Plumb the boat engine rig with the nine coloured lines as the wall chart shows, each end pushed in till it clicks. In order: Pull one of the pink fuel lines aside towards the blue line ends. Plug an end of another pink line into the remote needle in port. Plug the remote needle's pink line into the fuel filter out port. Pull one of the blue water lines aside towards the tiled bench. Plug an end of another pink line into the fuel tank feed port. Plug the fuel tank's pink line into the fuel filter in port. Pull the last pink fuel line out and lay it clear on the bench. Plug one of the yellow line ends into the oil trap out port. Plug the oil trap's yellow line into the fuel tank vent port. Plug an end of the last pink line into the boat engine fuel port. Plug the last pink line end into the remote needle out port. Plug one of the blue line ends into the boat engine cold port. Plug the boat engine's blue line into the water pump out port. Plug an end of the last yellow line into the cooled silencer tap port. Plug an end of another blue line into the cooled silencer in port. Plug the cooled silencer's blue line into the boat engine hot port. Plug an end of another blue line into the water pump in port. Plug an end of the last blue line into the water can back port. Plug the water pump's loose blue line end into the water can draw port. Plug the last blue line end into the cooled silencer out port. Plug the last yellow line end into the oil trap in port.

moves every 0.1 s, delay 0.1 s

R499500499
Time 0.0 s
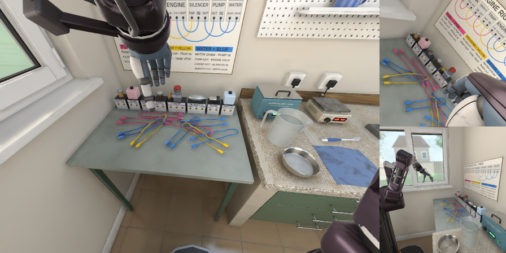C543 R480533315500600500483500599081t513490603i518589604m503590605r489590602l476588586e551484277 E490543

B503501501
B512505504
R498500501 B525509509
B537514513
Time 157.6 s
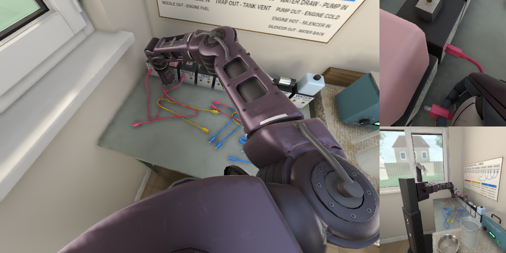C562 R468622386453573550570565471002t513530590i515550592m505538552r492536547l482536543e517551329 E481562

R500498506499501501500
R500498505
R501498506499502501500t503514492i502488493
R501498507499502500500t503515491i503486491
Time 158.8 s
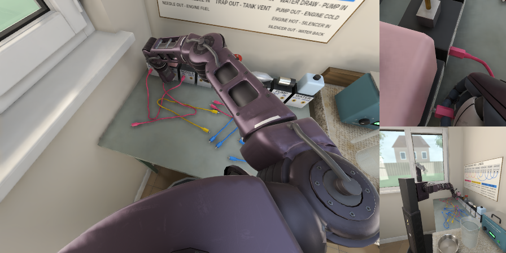C562 R469622390464569563568565467000t509533588i515551592m505538552r492536547l482536543e512553328 E481562

hold
hold
hold
R501498501500500500500t508518489i504480486m500499501
R500499499t507509495i503487493m500499504r500499503l501499503
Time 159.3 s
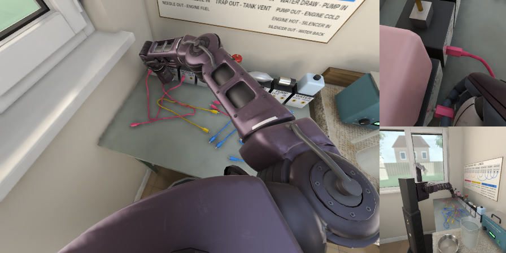C562 R469622390467568566568565466000t509533589i515551592m505538552r492536547l482536543e510553327 E481562

R500499499t506499500i501497498m500498507r500497505l501497504
R500499498t505496502i500501500m500500505r500499504l501497505
R499499495499499500500t505496502m500500505r500499503l500499505
R498499490498498501500t503497501m500500504r500500503
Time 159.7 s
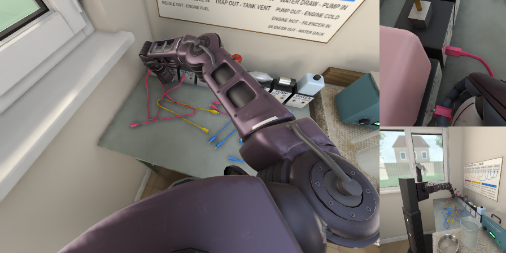C562 R468622389467568565568565466004t514528590i515552592m505537559r492534552l483532548e511553327 E481562

R496500487498498501500l500500503
R496500488499498501500t500500499i500498499r500500502l500500502
R497500492499499500500t499501500
R499499496i500499500
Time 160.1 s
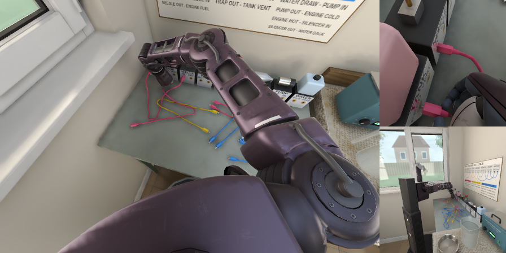C562 R467622385465569563568565467004t515527590i515551591m505536562r492534555l482532551e513551328 E481562

Rl500500499
hold
Rr499500501
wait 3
Rt500505500i501495500
hold
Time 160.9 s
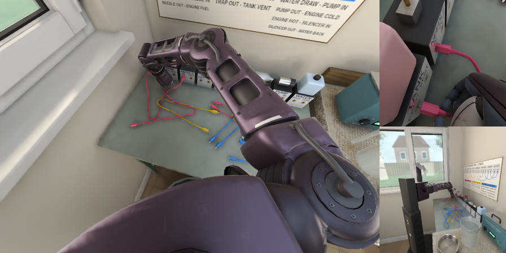C562 R467622385465570563568565466002t515529591i515550592m505536562r491534556l482532550e513551328 E481562

Ri500499500
Rt500502498i500496498r501500499
Rt501507495i501491495m500500498r501500498l500500498
Rt502511493i503488493m500500497r500500497l501500498
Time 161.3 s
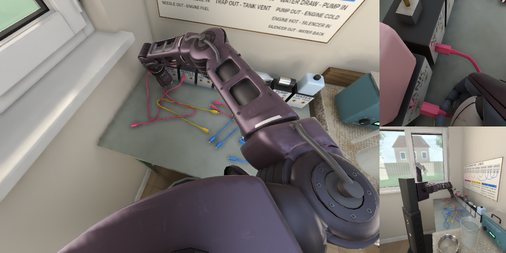C562 R467622385465570563568565466000t514530591i515549592m505536562r492534555l482532550e513551328 E481562

R500500499t502513493i503488493l501500498
R500501499m500500497r500500498l501500498
Rr500500498l501500498
Rt502514492m500500497r500500498l500500498
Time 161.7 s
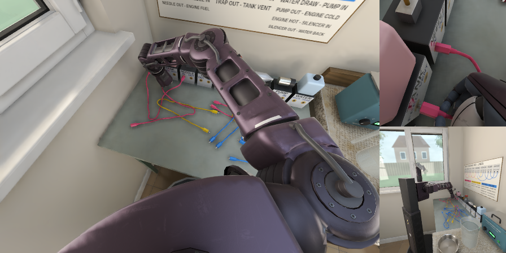C562 R467622385465570563568565466000t514529592i516546591m505537558r492534552l483533547e513551328 E481562

Rr500500498l500500498
Rt502511494i502493497m500500497r500500498l500500498
R501498500t501507496i501495498r500500498
R502496501m500500498r500501498l500501498
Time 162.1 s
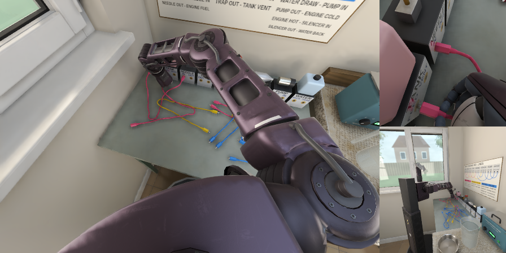C562 R467622385465570563568565466000t514530591i517546591m506537555r492533550l482533545e513551328 E481562

R503495504t502507496i500494497m500501499
R504496506t502509495i501493496m500501499
R504498508t503510495i502492496r500501499l500501499
R504499510t503511494i502491495
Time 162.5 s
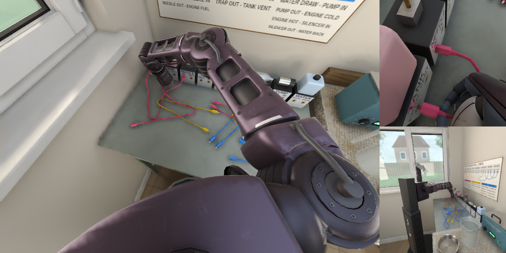C562 R468622386465570562568565466000t514532591i517547591m506538553r492535548l482534543e513551329 E481562

R504499511t502511493i501489494
R504497512t501512493i499488494r499501499l500501500
hold
hold
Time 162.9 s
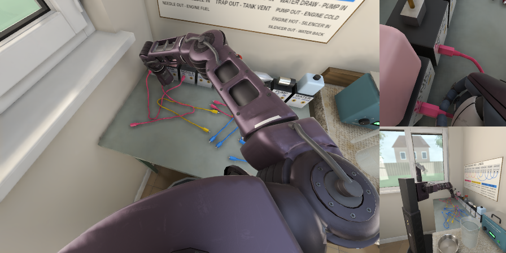C562 R468622387465570562568565466000t513532590i516547591m506538553r491536547l482535543e513552328 E481562

hold
R501499502t503510494i502490495
R500499499500500500500t502504497i500495498m500499504r500500501l500500501
R500499498t502497499i500502500m500500505r500498506l500499504
R500497497t501495500i499505501m500499508r500499505l501498504
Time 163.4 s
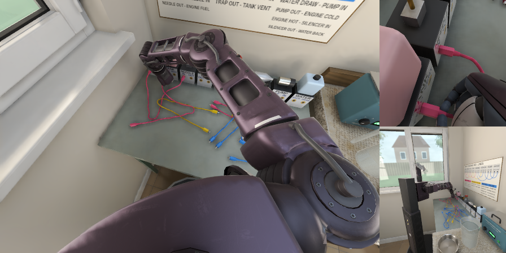C562 R468622387465570562568565466000t513532590i516547591m506537554r491536547l481535543e513552328 E481562

R501491493t502496500i499506501r500499504l500499503
R502485486500498500500t502497501m500500504r500500503
R500483478499491497500t501499500i500501500l500500501
R497484473498482494500l501500501
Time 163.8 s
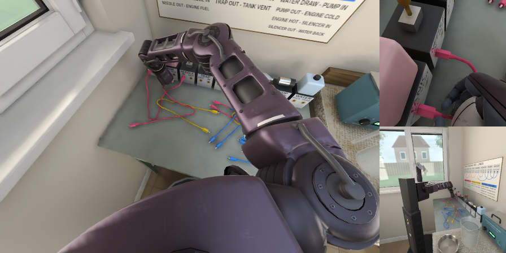C562 R468619384465570562569565466005t515527590i515552592m506536562r491534553l481534547e516548329 E481562

R492487471497474492500r500500501l501500501
R489490471498469491500r500500501l500500501
R488493471499467490500l500500501
R488494471500466489500l500500501
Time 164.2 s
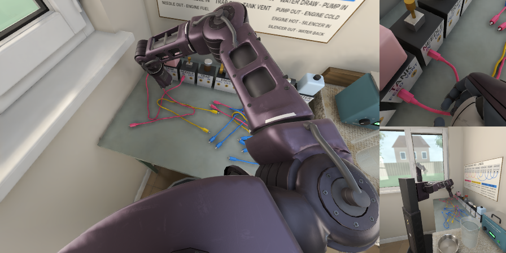C562 R465613371453576544583555494005t515527590i515552592m506537562r491534555l482534549e520539329 E481562

R487495471501466489500
R486496470502466490500
R487498470504467490500
R487498470505467490500e499497499
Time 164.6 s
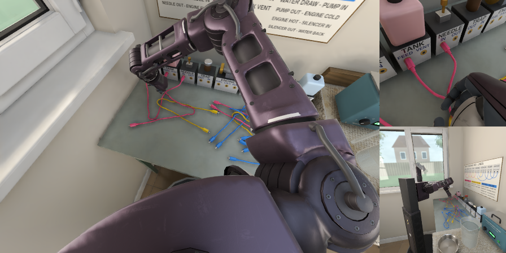C562 R460612359449583522584542535005t515527590i515552592m506537562r491534555l482534549e519534328 E481562

R486499470506467491500e499498499
R486499470506467492500e498498499
R486500470507467494500
R486502470508466494500e498502500
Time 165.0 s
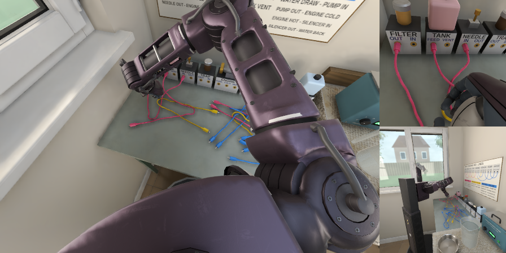C562 R456612349452587509567530568005t515527590i515552592m506537562r491534555l482534549e518533328 E481562

R487505470509467495500e499506501
R487507470510467496500e500511502
R487510470510467498500e500514502
R486511470510467499500e503519503
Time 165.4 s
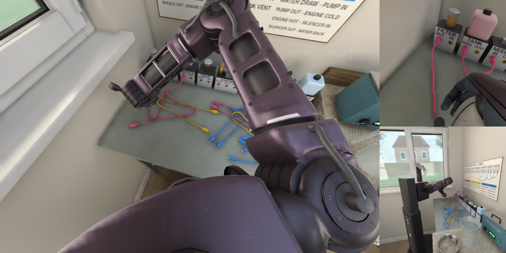C562 R450614335458591497525514596005t515527590i515552592m506537562r491534555l482534549e517537329 E481562

R487513469510467500500e507530504
R488512471510469501500e509530504
R492507481506479501500e506518502
hold
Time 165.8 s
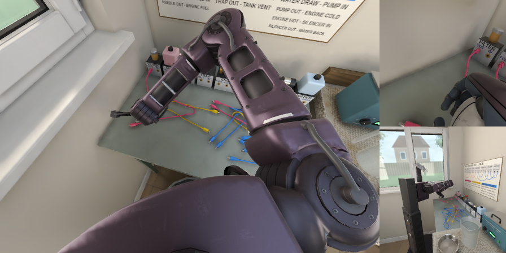C562 R445619324460591492481501598005t515527590i515552592m506537562r491534555l482534549e520546330 E481562

R499500498
hold
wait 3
R500500500
hold
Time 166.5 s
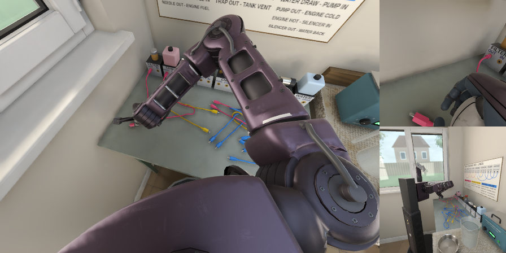C562 R445619323461591491478501598005t515527590i515552592m506537562r491534555l482534549e520546330 E481562

hold
hold
R492509498501499500500
R486518497e492528497
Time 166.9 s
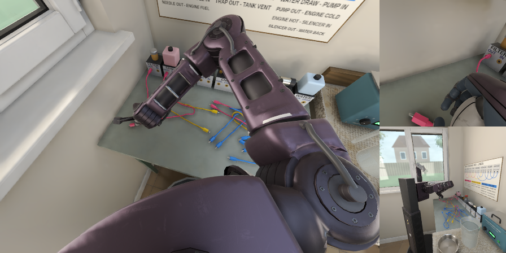C562 R444620323460591491478500597005t515527590i515552592m506537562r491534555l482534549e519547330 E481562

R485522497
R490520498500499500500
R494516498
R498513499
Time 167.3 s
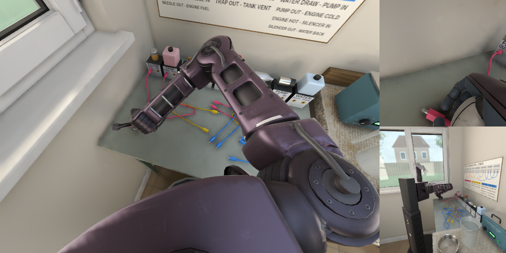C562 R440629322461592490476500597005t515527590i515552592m506537562r491534555l482534549e517557328 E481562

R500507499
hold
R500502499i500499500l501499501
Rt500505498i501495498m500500499r500500499l501499500
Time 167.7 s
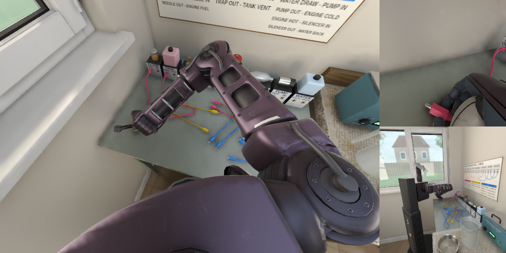C562 R440630323461591491476500597005t515526590i515552591m506537562r491534555l482533550e516558328 E481562

Rt500510496i501491496m500500497r500500497l500500498
Rt501516492i503486492l501500498
R500502499t502520488i504482488m500500497l501500498
Ri504483489m500500497r500500498l501500498
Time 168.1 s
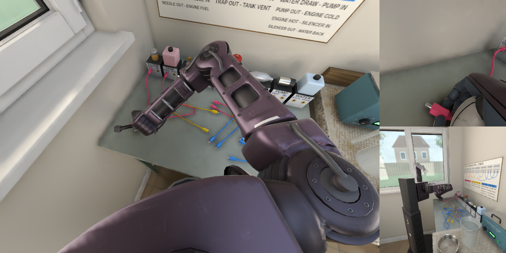C562 R440630323461591490476500597001t515529589i515549590m506537559r491534553l483533548e516558328 E481562

Rt502520489i504483489r500500498
Rm500500497r500500498l500500498
Ri504482489r500500498l500500498
Rm500500498r500500498
hold
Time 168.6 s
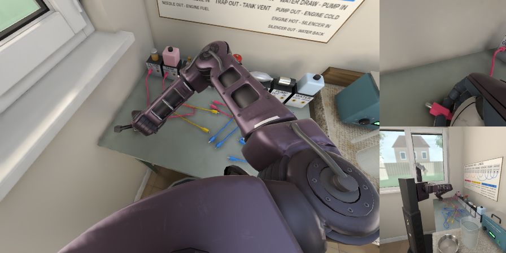C562 R440630323461591491476500597001t515530589i515549590m506537555r492534549l482533544e516558328 E481562

Rm500501498r500501498l500501499
hold
R500499500
R500495499
R499489499
R499482499t502516491i503485491m500500499r500501499l500501499
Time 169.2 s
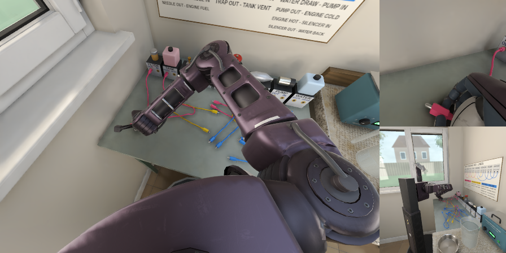C562 R440629322461591490476500597001t515530589i515550591m506538553r492535548l482534544e517557328 E481562

R500475499t502511494i502489494
R500470499t501508496i501492496r500501499l500501499
R500474499r500501499
R499486499
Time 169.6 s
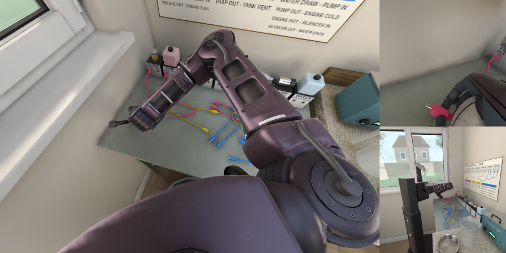C562 R440619322461591491476500597002t514529590i515550591m506538552r492536547l482535543e518550329 E481562

hold
hold
hold
R501475505495512500500
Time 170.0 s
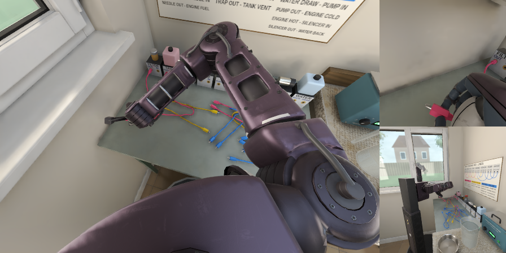C562 R440617322461591490476500597002t514529590i515550591m506538552r492536546l482535542e518549329 E481562

R503450511490524500500e501463499
R504436514487531500500t502511495i502491496e497442494
R504438515487531501500t502513493i502489494e494431486
R504442518487532503500t503515491i503487492e497436483
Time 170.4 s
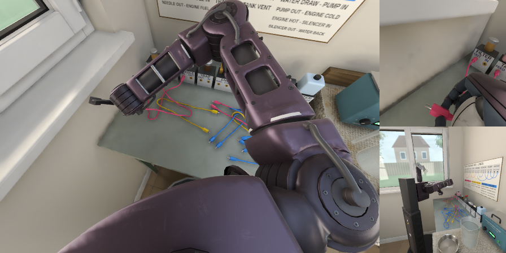C562 R441599327457590491507513599002t514529590i516549591m506538552r492536546l482535542e517529327 E481562

R506450522488532504500t503517490i503485491e501451484
R508464529488533506500t504519488i504484490e505473491
R509479535489533507500t504520487i504482488e506494499
R509491539490532508500e508511506
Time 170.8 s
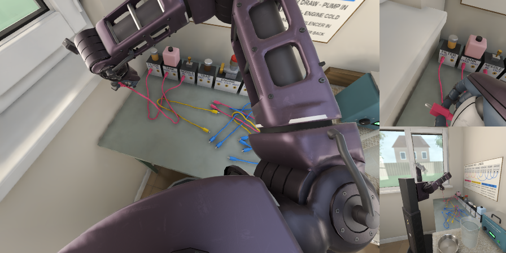C562 R443582336450586496542529586001t515530589i515549590m506538552r492536546l482535542e518517323 E481562

R510498542491532509500t503521487i504481488
R511501543492532510500
R511503542493532511500
R510512539495532512500
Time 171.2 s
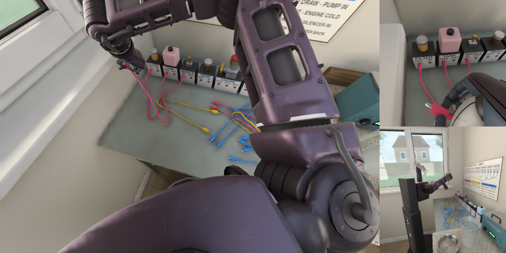C562 R447580353440580509570546555001t515530589i515550591m506538552r492536546l482535542e521521325 E481562

R508521535496531512500
R506529529498527510500
R505533523499523509500
R504535517500519508500
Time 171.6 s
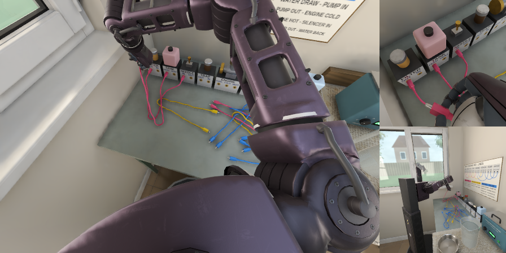C562 R450587368437571530577560520000t515531589i515550591m506538552r492536546l482535542e520530328 E481562

R503535514500517507500
R503535513500516506500t503517490i503483490
R503535513501516506500t503512493i502488493m500501499
R502535513501515507500t503510495i502489495
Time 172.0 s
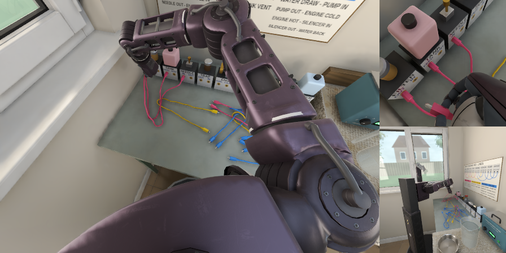C562 R452603376440565547573569498001t515530590i516550591m506538552r492536546l482535542e517542329 E481562

R502534513502515507500m499500500
R502535513502516506500t503513493i500487493m500500501
R502532512502515505500t503516491i500485491
R501521508501510504500t503518489i502483489m500500501
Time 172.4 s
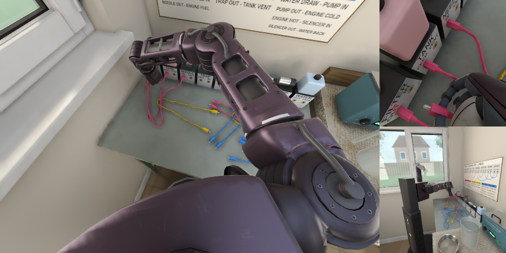C562 R453617383446559561564575485002t515530590i515549591m505538552r492536546l482535542e513553328 E481562

R501508502501504502500t503520487i504482488
Rt502519488
R500499499t501515492i503486492m500500499
Rt501510495i502490495
